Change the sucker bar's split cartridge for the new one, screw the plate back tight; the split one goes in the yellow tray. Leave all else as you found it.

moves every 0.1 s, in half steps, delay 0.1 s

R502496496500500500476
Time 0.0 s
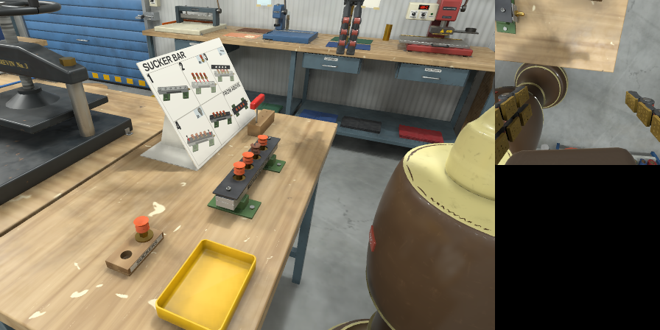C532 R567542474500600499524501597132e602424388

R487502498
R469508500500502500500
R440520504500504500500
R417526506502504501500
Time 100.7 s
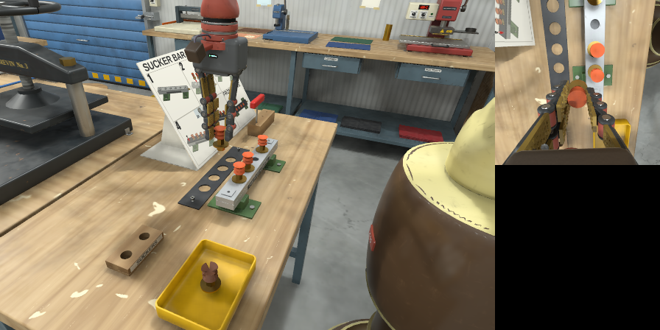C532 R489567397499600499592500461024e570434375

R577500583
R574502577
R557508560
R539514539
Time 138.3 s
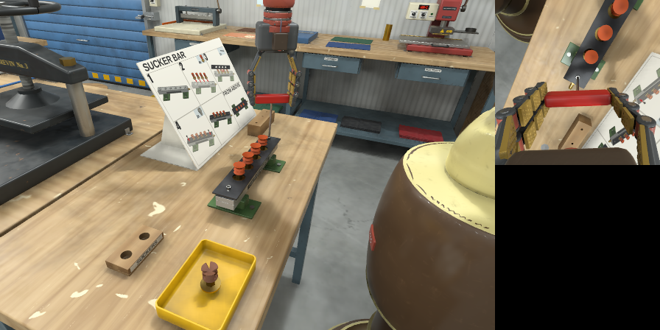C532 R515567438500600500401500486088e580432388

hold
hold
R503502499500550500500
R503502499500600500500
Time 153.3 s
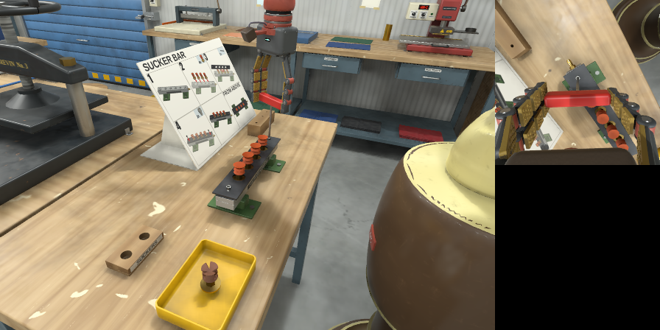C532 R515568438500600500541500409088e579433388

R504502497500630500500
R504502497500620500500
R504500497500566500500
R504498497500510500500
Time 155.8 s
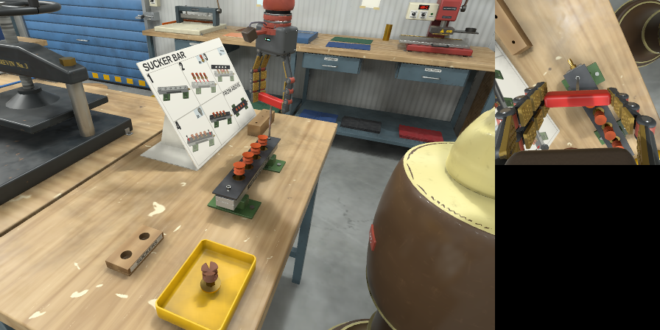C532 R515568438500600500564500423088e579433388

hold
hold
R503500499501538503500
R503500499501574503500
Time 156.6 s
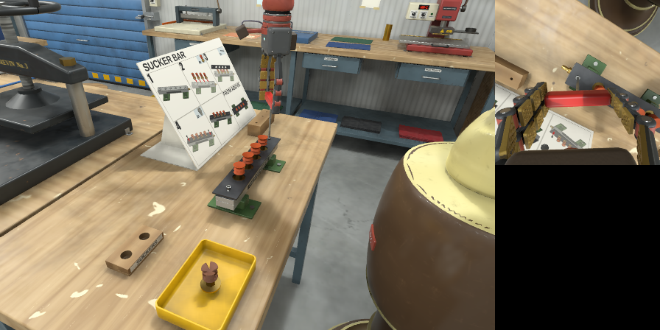C532 R515568438501600500499500400088e579433388

R503500499500566500500
hold
hold
R501500498500510500500
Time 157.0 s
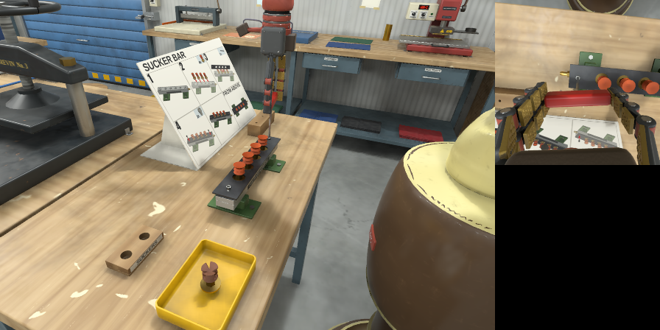C532 R515568438501600500474500404088e579433388

hold
hold
R501500498502490501500
R501500498502472501500
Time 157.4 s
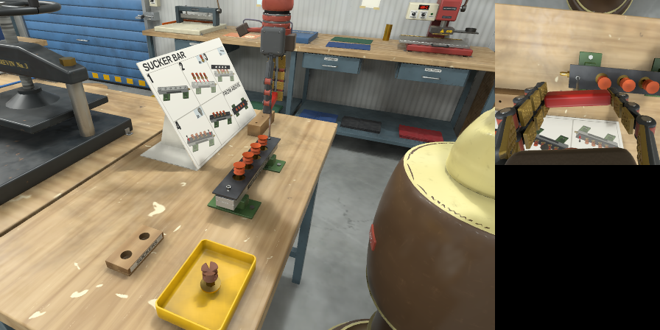C532 R515568438501600500475500403088e579433388

R501490498500470500500
R503478499499472502500
R502462496499450502500
R504452493502418501500
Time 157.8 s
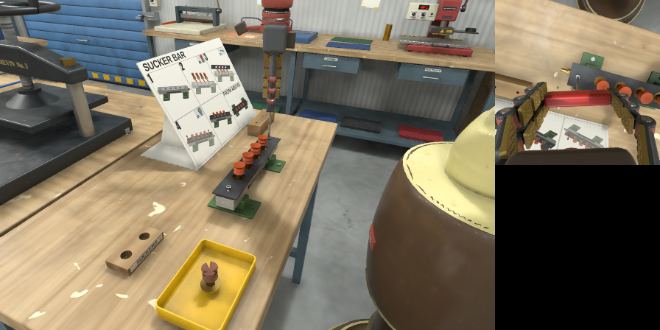C532 R515565438500600500501500400088e581432387

R499454488501398498500
R496458485501394498500
R492466480500392500500
R492472476500392500500
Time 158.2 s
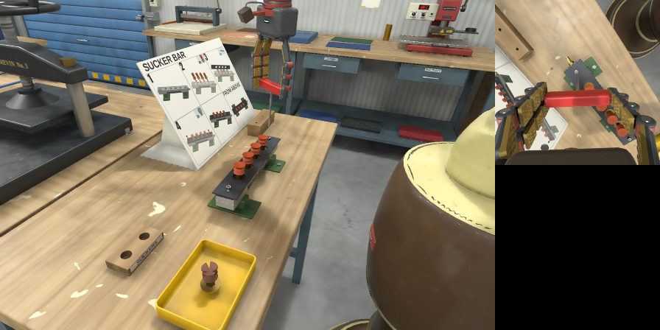C532 R514557435500600501568501426088e584429383

R491478469500392500500
R489482463501394498500
R486488457501394498500
R483494454500394500500
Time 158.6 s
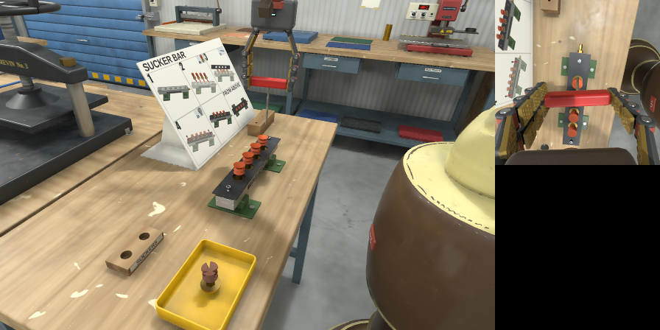C532 R511553428500600501600500493088e586428380

R483496454500392500500
R483496454500392500500
R483496454498392499500
R483498454498394499500
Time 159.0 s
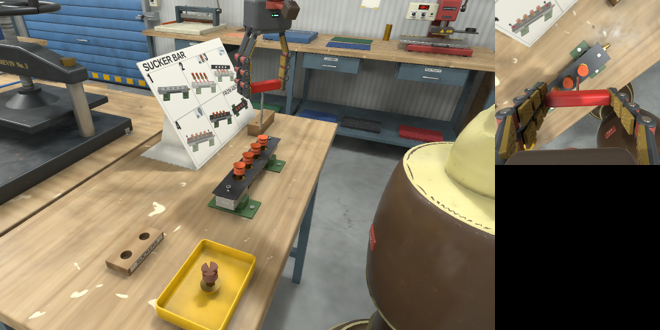C532 R507553419500600501577500564088e586427377

R481498453500394500500
R482498451500394500500
R484496452500392500500
R483496454500392500500
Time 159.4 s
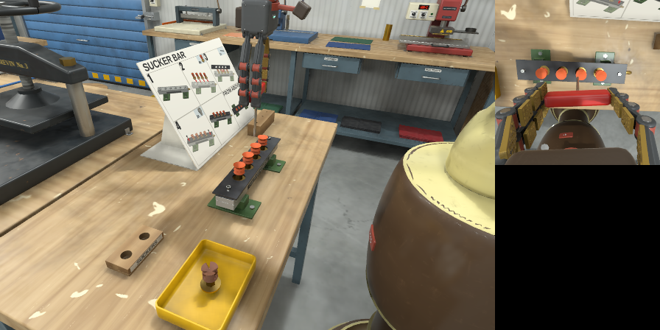C532 R504553409500600500513500599088e585427375

R482496455499392502500
R480496454499394502500
R481498453500394500500
R481498453500392500500
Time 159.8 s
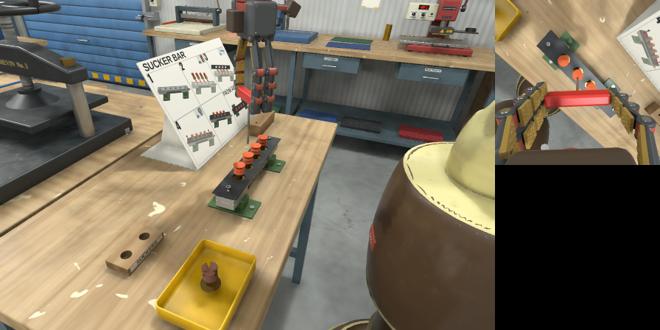C532 R499553400500600500441500581088e583428372

R483498454500392500500
R482496455500394500500
R483496454500394500500
R481496453498392499500
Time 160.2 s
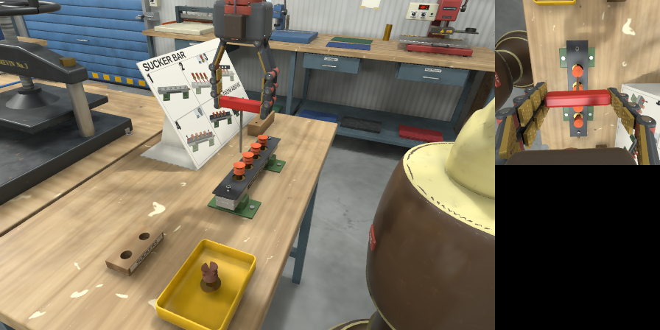C532 R495553390501600500402500519088e581428370

R481498453498392499500
R482502455500396500500
R486508462499408502500
R489514468499424502500
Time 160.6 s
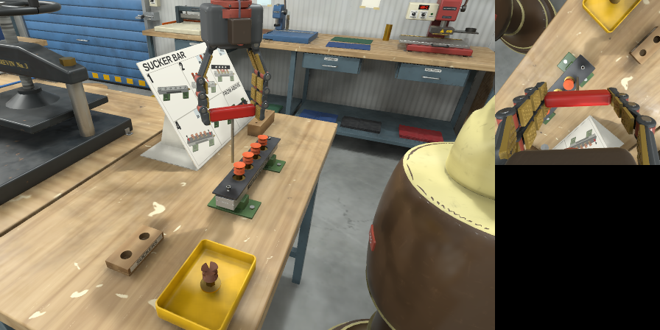C532 R491555381501600501414501449088e578429368

R495512482497454501500
R500508496
hold
R504498502
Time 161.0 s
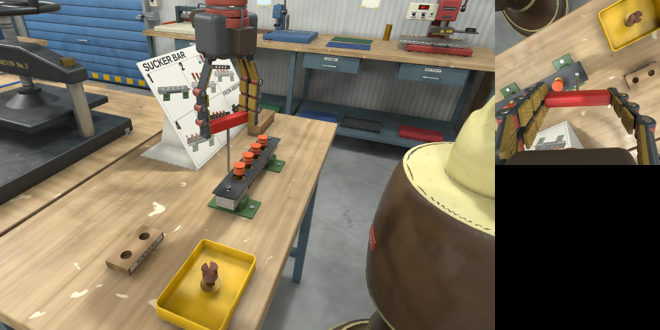C532 R490557378501600499426500433088e576430368

hold
hold
hold
hold
hold
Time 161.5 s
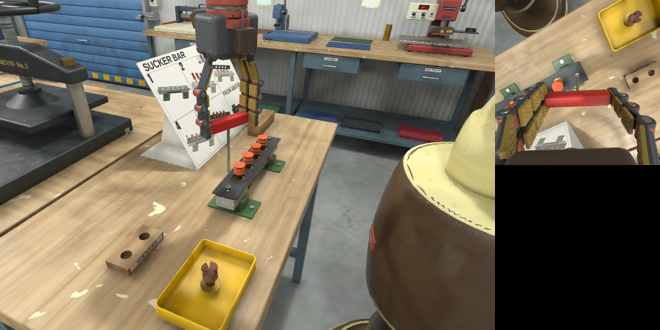C532 R490557378501600500426500433088e577430368

R503496504
hold
R503496504
hold
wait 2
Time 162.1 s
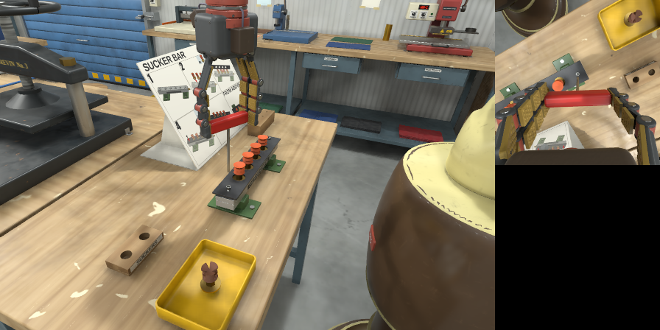C532 R490557379501600500426500433088e576430368

R504516502502468501500
R503534504502440501500
R504540502500440500500
R501530503500460500500
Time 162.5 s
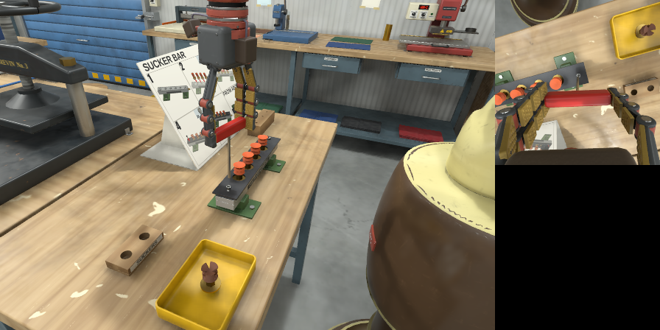C532 R490563379501600500449501414088e574431368

R504516502500480500500
R504506500
hold
R504498502
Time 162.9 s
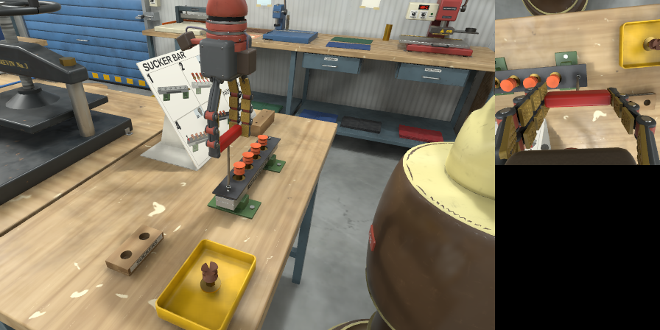C532 R490565379501600500457501410088e572432368

hold
hold
hold
hold
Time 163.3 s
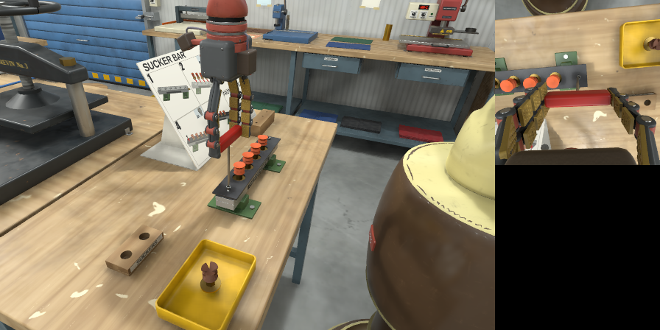C532 R490565379501600500457501410088e572432368

R503498499
R503500499
R502502501
R502504501
R504506502
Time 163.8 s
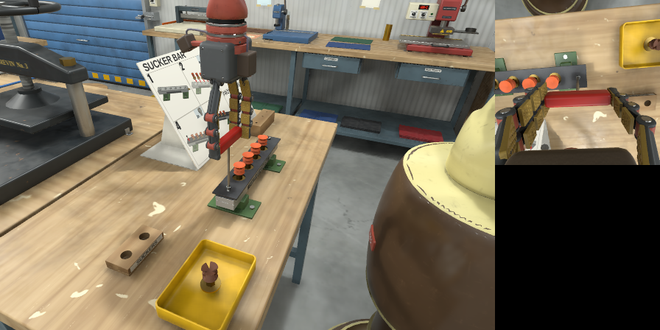C532 R490566379501600500457501410088e571432368

R504504502
hold
hold
R504502502500550500500
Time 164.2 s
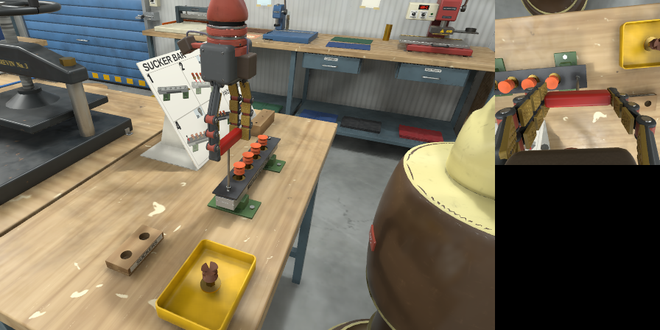C532 R490567379501600500457500410088e571432368

R504502502500600500500
R504502502499626502500
R503502504500626500500
R503502504500628500500
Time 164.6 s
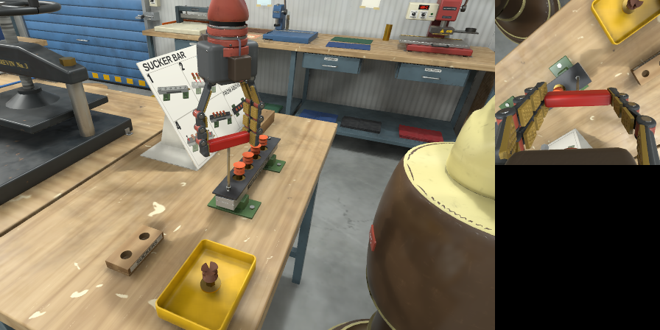C532 R490567379500600500407500464088e571432368

R504502502500628500500
R504502502499628502500
R504502502499628502500
R504502502499628502500
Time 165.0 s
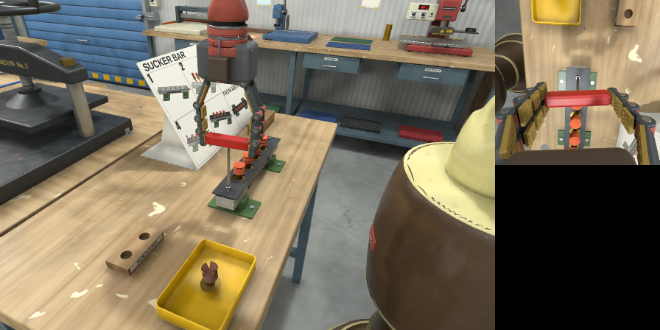C532 R490567379500600500414501550088e571432368

R502502501499628502500
R502502501499628502500
R501502503499628502500
R501502503499628502500
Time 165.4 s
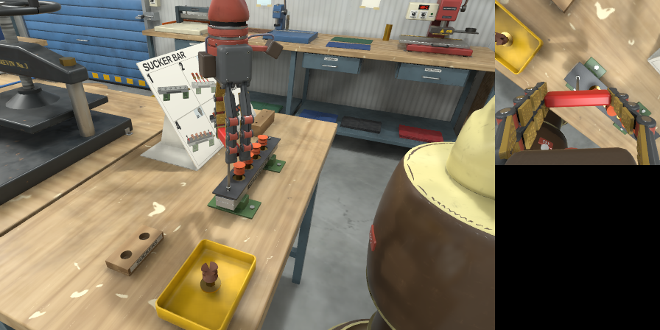C532 R490567378500600500485500599088e571432368

R502502501499628502500
R502502501501628503500
R504502502501628503500
R503502504501628503500
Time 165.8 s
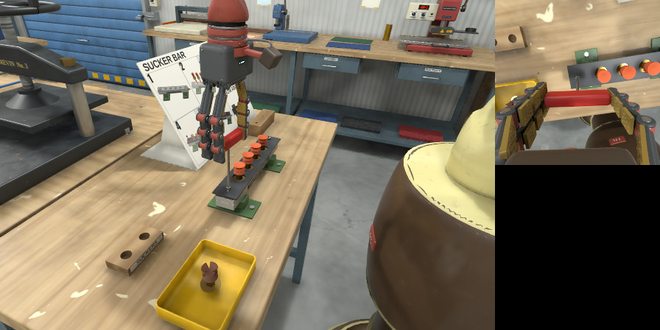C532 R490567378500600500567500574088e571432368

R503502504499628502500
R501502503499628502500
R501502503501628503500
R502502501502628501500
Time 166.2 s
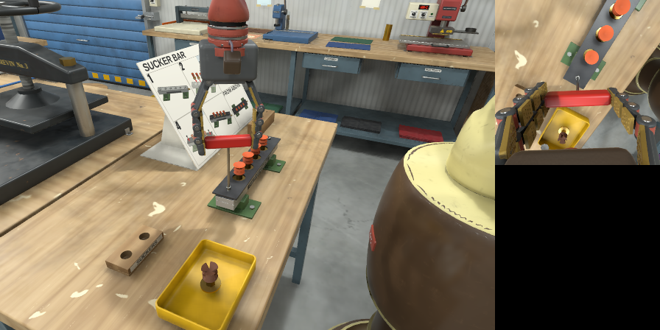C532 R490567378500600500600500494088e571432368

R504502502502628501500
R503502504499628502500
R503500504499618502500
R503492504
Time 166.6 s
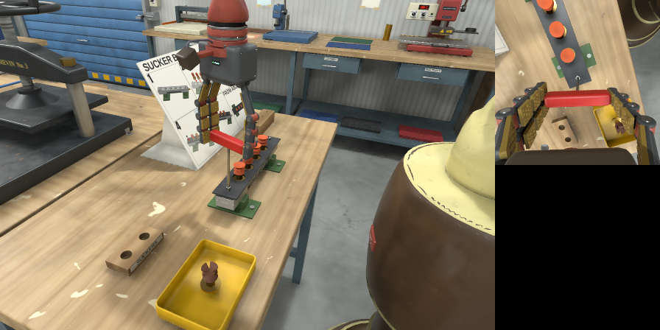C532 R490567378500600500560500420088e571432368

R502484501502504501500
R502482501502438501500
R504488502502396501500
R506496501500378500500
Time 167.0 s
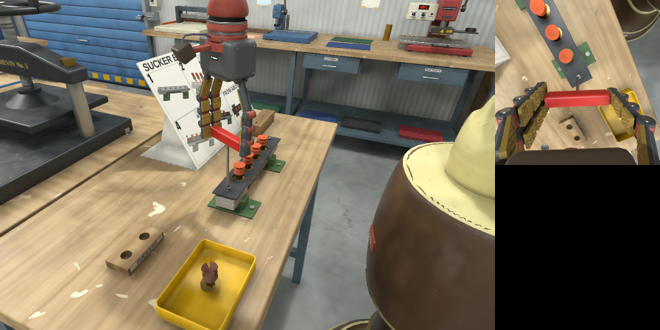C532 R490565378500600501580501440088e573432368

R504496502500374500500
R502496501500374500500
R502496501502374501500
R504498502502374501500
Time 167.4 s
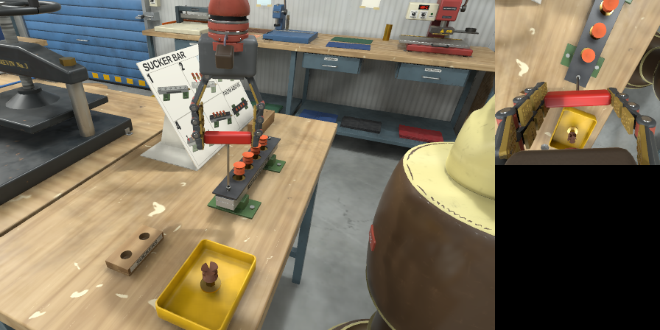C532 R490565378499600500597501524088e573432368

R505498503503374499500
R504496502501372498500
R504496502500372500500
R503496504500372500500
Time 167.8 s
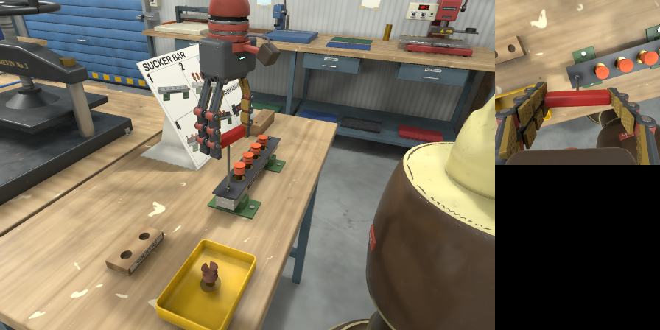C532 R490565378500600500541500591088e573432368

R503498504502374501500
R503496504502374501500
R504496502502372501500
R504496502500372500500
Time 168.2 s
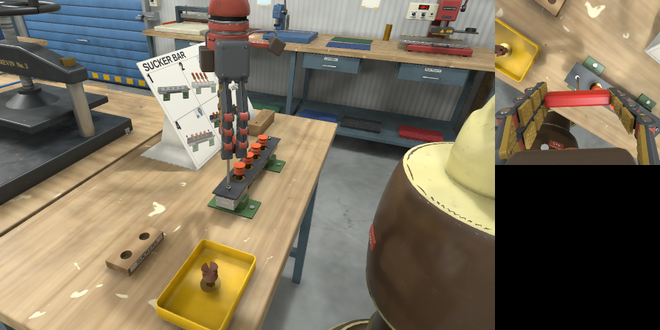C532 R490565379500600500455500589088e573432368

R502498501501372498500
R501498503503374499500
R502498501502372501500
R502498501500372500500
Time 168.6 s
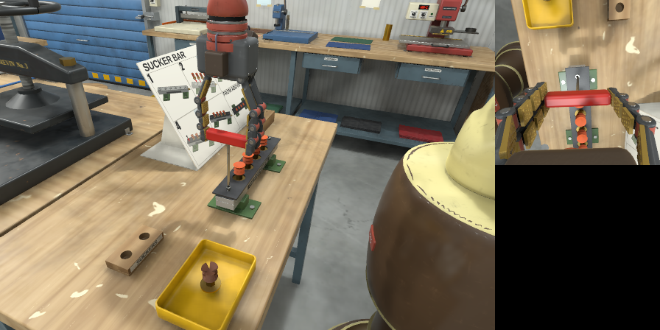C532 R490565379501600500402500521088e572432368

R504498502500372500500
R502498501500374500500
R502498501500382500500
R502498501500422500500
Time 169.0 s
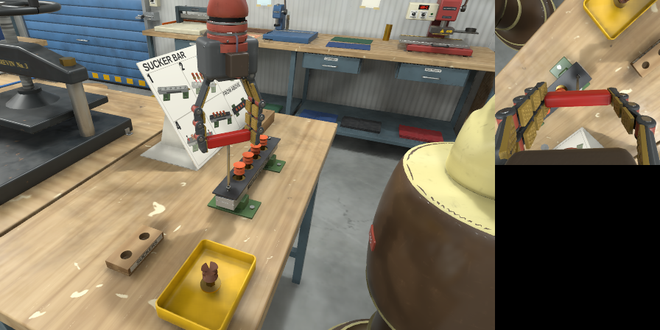C532 R490566379501600500422501438088e572432368

hold
R504496502500494500500
R504496502
hold
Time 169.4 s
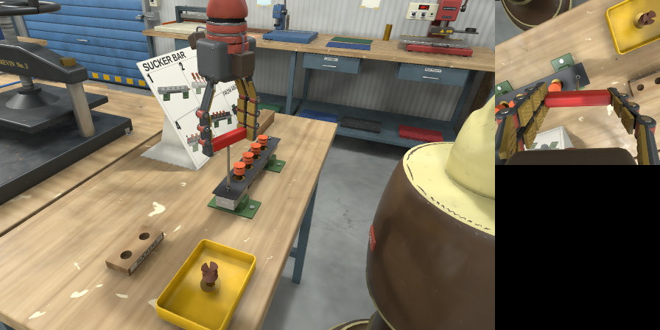C532 R490566379501600500432501427088e572432368

R502498501500482500500
R502498501500450500500
R502498501500442500500
R504498502499466502500
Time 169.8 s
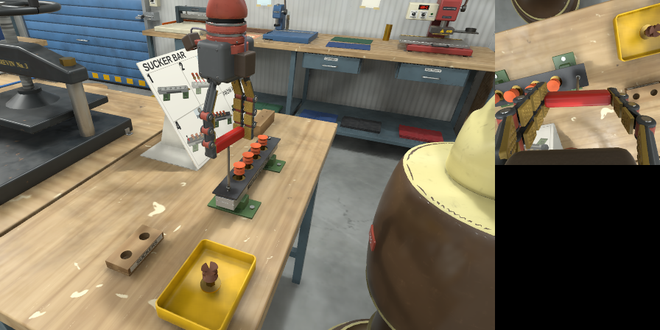C532 R490566379501600500453501412088e572432368

R504502502499490502500
R504506502
R502506501
hold
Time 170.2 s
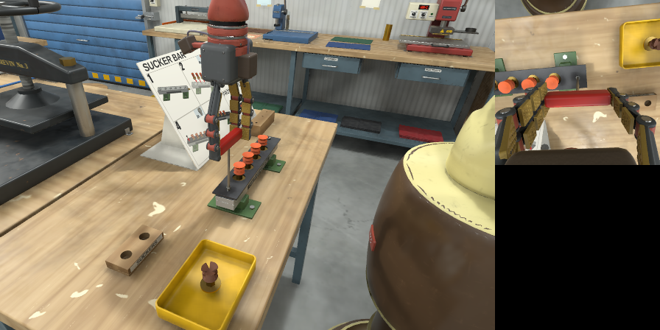C532 R490567379500600500457500410088e571432368

hold
R504500502500550500500
R504500502500598500500
R504500502500626500500
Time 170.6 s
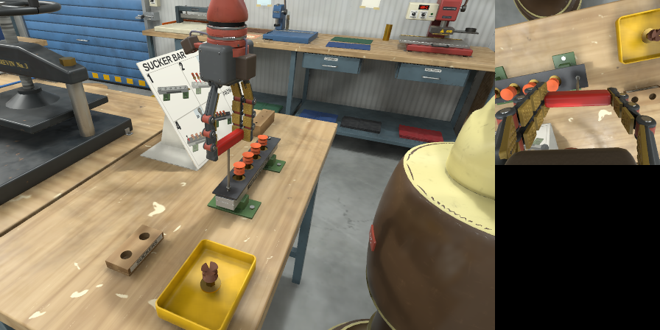C532 R490567379501600500431500428088e571433368

R504500502500628500500
R504500502499628502500
R504500502499628502500
R504500502499628502500
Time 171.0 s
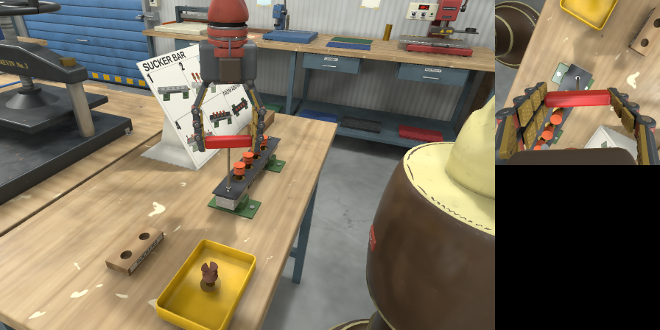C532 R490567378500600500400500508088e572432368

R502500501497628501500
R502500501497628501500
R502502501499630502500
R502500501499630502500
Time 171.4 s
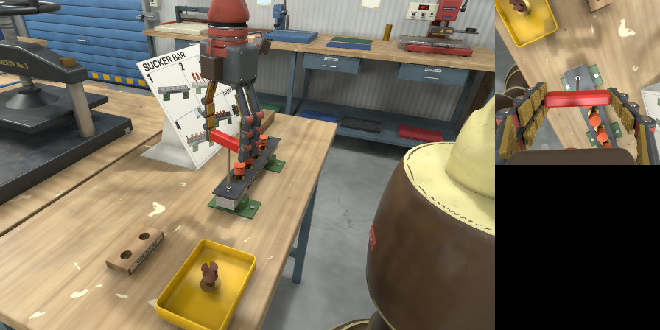C532 R490567378500600500444500583088e571432368

R504500502499628502500
R503500504499628502500
R502500501499628502500
R502500501499628502500
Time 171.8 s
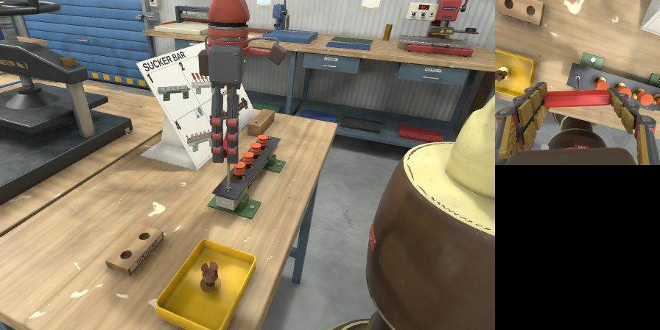C532 R490567378500600500529500596088e571432368

R502500501499628502500
R504500502499628502500
R502500501499628502500
R502500501499628502500
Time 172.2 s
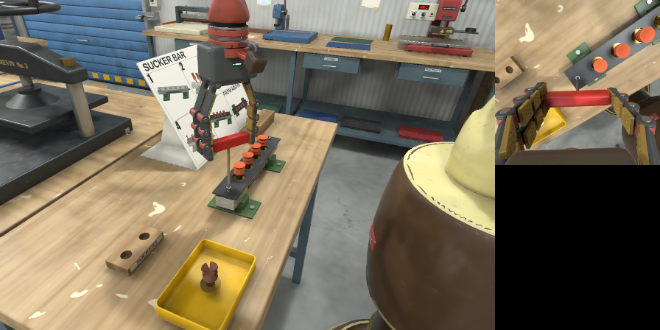C532 R490567378500600500593500537088e572432368

R502500501500628500500
R501500503500630500500
R503500504499630502500
R504500502501628503500
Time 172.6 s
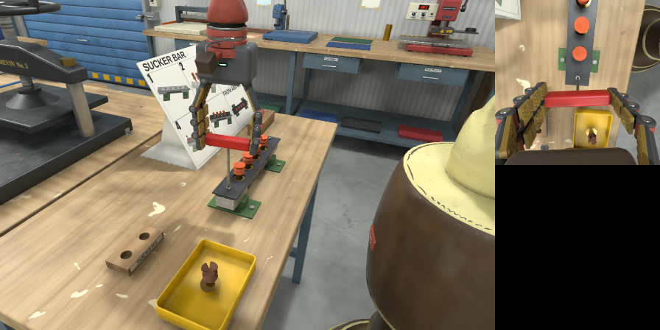C532 R490567378500600500587500451088e571433368

R504500502502618501500
R504492502500566500500
R503482504500502500500
R504482502500438500500
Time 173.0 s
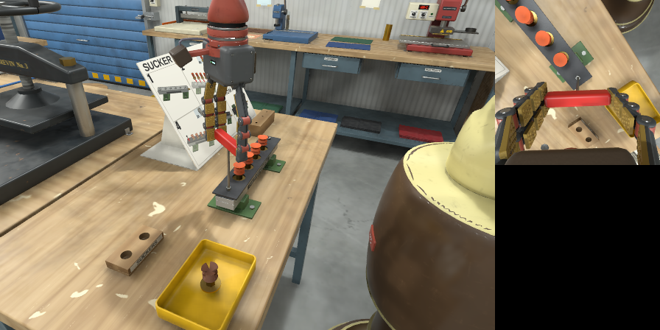C532 R490566378500600500555500417088e572432368

R504488500502398501500
R504496500502378501500
R502496501500374500500
R502498501501374498500
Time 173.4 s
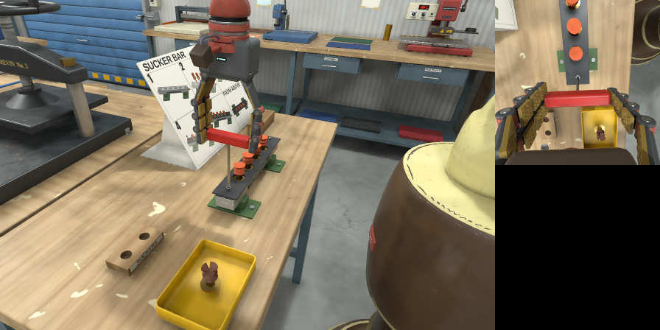C532 R490565378499600500598501480088e573432368

R504498502501374498500
R504498502500372500500
R504496502500372500500
R504496502502374501500
